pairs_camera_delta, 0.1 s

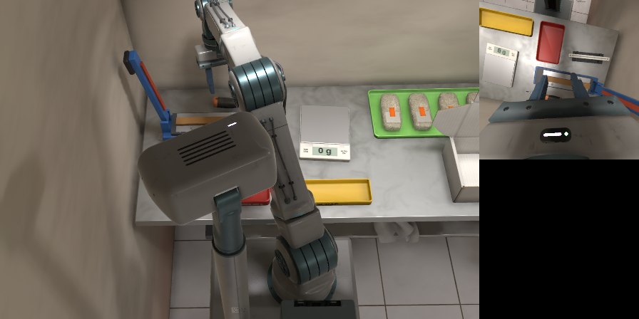R -46 -194 1534, 9 79 61, -96 22 -15, 45. Base. Camera 2315, -3 -54 -84

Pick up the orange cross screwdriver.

position x=-7 y=-6 z=+59 rotation rx=+4.9 ry=-9.0 rz=-13.6 | base forward=+0 left=+0 turn_left=+0.0
